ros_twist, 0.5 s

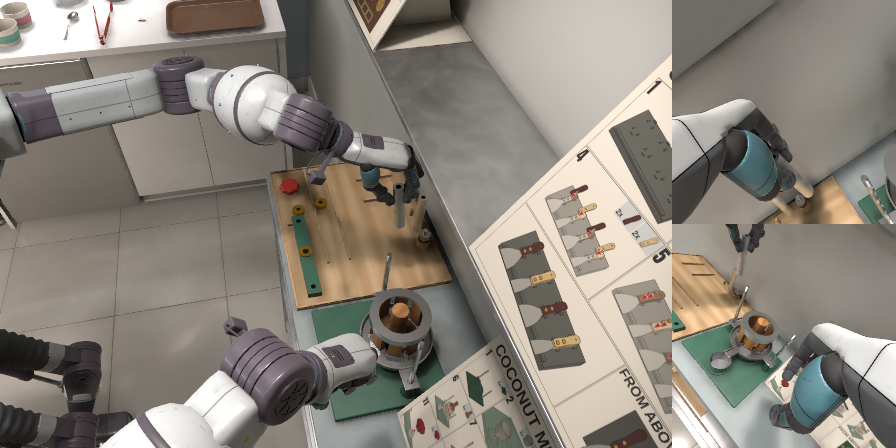R 725 -380 244, 0 0 -100, 94 34 0, 24, tips 21 27 153, 22 89 155, 9 55 92. L 921 -36 284, 31 -3 -95, -95 10 -31, 11, tips 22 -41 153, 29 -73 154, 6 -72 154. Base. Camera 633 -705 1027, 16 63 -76, 98 -22 2

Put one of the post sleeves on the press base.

right_twist: {linear: {x: 0.000, y: -0.001, z: -0.001}, angular: {x: 0.00, y: 0.00, z: 0.00}}
right_gripper: {position: 0.024}
right_thumb: {thumb_x: 0.000, thumb_y: 0.000, thumb_z: 0.000}
right_index: {index_x: 0.000, index_y: 0.000, index_z: 0.000}
right_middle: {middle_x: 0.000, middle_y: 0.000, middle_z: 0.000}
left_twist: {linear: {x: -0.067, y: -0.154, z: 0.075}, angular: {x: 0.00, y: 0.09, z: -0.27}}
left_gripper: {position: 0.000}
left_thumb: {thumb_x: -0.001, thumb_y: -0.002, thumb_z: -0.001}
left_index: {index_x: 0.000, index_y: 0.000, index_z: 0.000}
left_middle: {middle_x: 0.000, middle_y: 0.000, middle_z: 0.000}
cmd_vel: {linear: {x: 0.000, y: 0.000}, angular: {z: 0.000}}
